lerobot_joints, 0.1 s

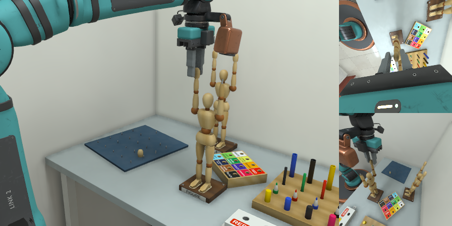R joints 9 -9 93 0 96 80, 546 -75 361, 0 -1 -100, 100 3 0, 26. Camera -200 -627 577, 71 61 -34, 66 -75 2
{"j1.pos": 8.6, "j2.pos": -9.3, "j3.pos": 93.3, "j4.pos": -0.3, "j5.pos": 96.0, "j6.pos": 79.8, "grip.pos": 24}

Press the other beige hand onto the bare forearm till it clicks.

{"j1.pos": 8.7, "j2.pos": -9.1, "j3.pos": 92.3, "j4.pos": -0.3, "j5.pos": 96.8, "j6.pos": 79.7, "grip.pos": 24}
